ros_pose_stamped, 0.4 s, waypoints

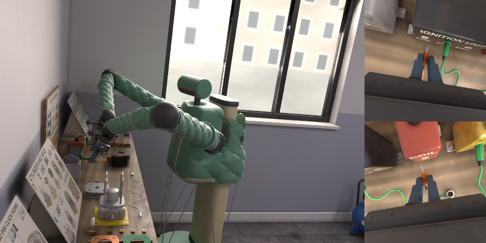R 635 -121 53, 33 -6 -94, -21 -98 -1, 11. L 674 60 54, 45 -10 -89, -21 -98 0, 12. Camera 1011 1782 715, -43 -88 -23, -90 41 12
right_pose: {position: {x: 0.6350, y: -0.1215, z: 0.0534}, orientation: {x: 0.979, y: -0.105, z: 0.172, w: 0.014}}
right_gripper: {position: 0.0114}
left_pose: {position: {x: 0.6739, y: 0.0603, z: 0.0539}, orientation: {x: 0.966, y: -0.103, z: 0.234, w: 0.027}}
left_gripper: {position: 0.0117}

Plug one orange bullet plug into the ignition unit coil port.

right_pose: {position: {x: 0.6409, y: -0.1318, z: 0.0545}, orientation: {x: 0.979, y: -0.100, z: 0.177, w: 0.016}}
right_gripper: {position: 0.0003}
left_pose: {position: {x: 0.6857, y: 0.0665, z: 0.0538}, orientation: {x: 0.966, y: -0.103, z: 0.234, w: 0.027}}
left_gripper: {position: 0.0003}
